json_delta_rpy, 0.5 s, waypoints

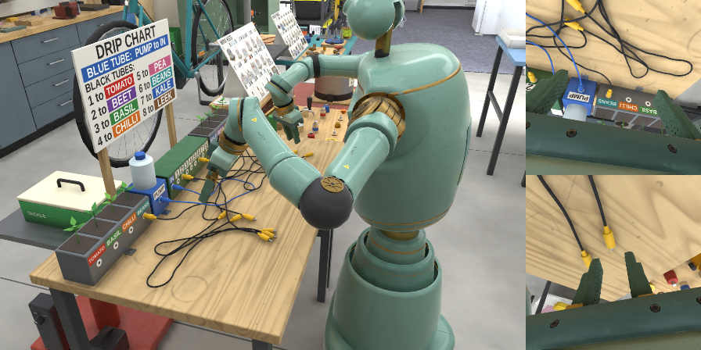R 388 -172 63, -19 -24 -95, 80 -59 -1, 30. L 458 360 166, 43 -1 -90, 0 100 -1, 110. Base. Camera 75 1173 692, 26 -83 -49, -96 -29 -2

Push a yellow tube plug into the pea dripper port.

{"right": {"position": {"x": 1.2, "y": 4.1, "z": -47.8}, "rotation": {"roll": -0.3, "pitch": -0.2, "yaw": -0.9}}, "left": {"position": {"x": 0.0, "y": -0.2, "z": 0.1}}, "base": {"forward": 0.0, "left": -0.1, "turn_left": 0.0}}
